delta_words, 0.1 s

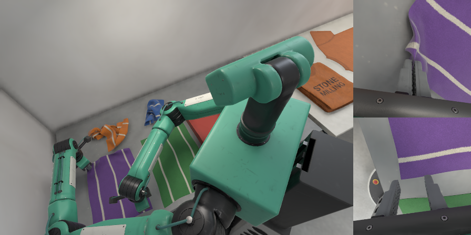R -221 890 200, -1 100 0, -43 -1 90, 38. L -529 897 374, 0 100 0, 79 0 -61, 3. Base. Camera 957, -7 80 59, 100 9 0

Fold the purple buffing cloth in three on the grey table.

R right 0 L left 12 down 3 away 2 cw 9 tipleft 1 open 2 B500500500
